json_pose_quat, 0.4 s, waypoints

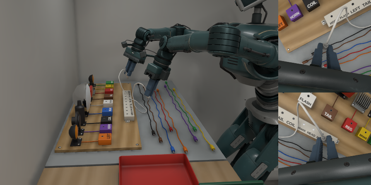R 584 -171 149, 37 7 -93, 70 -68 23, 11. L 484 154 145, 36 -1 -93, -56 -80 -21, 11. Base. Camera 514 1242 494, 1 -95 -30, -100 -1 0
{"right": {"position": [0.584, -0.171, 0.149], "rotation": [0.046, 0.897, 0.398, 0.187], "gripper": 0.011}, "left": {"position": [0.484, 0.154, 0.145], "rotation": [0.055, -0.933, 0.310, -0.174], "gripper": 0.011}, "base": [0.000, 0.000, 0.000]}

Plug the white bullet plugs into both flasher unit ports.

{"right": {"position": [0.601, -0.114, 0.145], "rotation": [-0.044, 0.908, 0.258, 0.326], "gripper": 0.000}, "left": {"position": [0.492, 0.110, 0.140], "rotation": [-0.021, -0.930, 0.178, -0.321], "gripper": 0.000}}
